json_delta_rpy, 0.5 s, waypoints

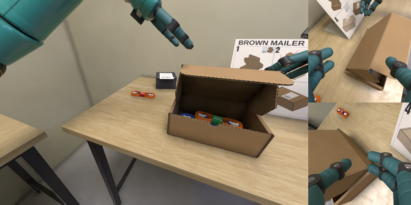R 617 -168 169, 12 76 -64, 71 -51 -49, 25, tips 0 -22 145, 12 21 146, -12 20 147. L 538 78 264, 33 -69 -64, -92 -37 -7, 85, tips 0 52 146, 12 -50 147, -12 -50 147. Base. Head 20 30. Camera 193 31 271, 81 29 -50, 34 -94 0

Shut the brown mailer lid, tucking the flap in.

{"right": {"position": {"x": 7.1, "y": 88.4, "z": -9.6}, "rotation": {"roll": -1.8, "pitch": 4.6, "yaw": 1.9}, "thumb": {"thumb_x": 0.0, "thumb_y": -0.1, "thumb_z": 0.0}, "index": {"index_x": 0.0, "index_y": -0.4, "index_z": -0.1}, "middle": {"middle_x": 0.0, "middle_y": 0.2, "middle_z": 0.1}}, "left": {"position": {"x": 13.6, "y": -76.5, "z": -11.4}, "rotation": {"roll": 1.8, "pitch": -1.1, "yaw": -2.8}, "grip": 0.68, "thumb": {"thumb_x": 0.0, "thumb_y": 0.3, "thumb_z": 0.0}, "index": {"index_x": 0.0, "index_y": -0.7, "index_z": -0.2}, "middle": {"middle_x": 0.0, "middle_y": -0.4, "middle_z": 0.0}}, "base": {"forward": 0.2, "left": 0.0, "turn_left": 0.0}}
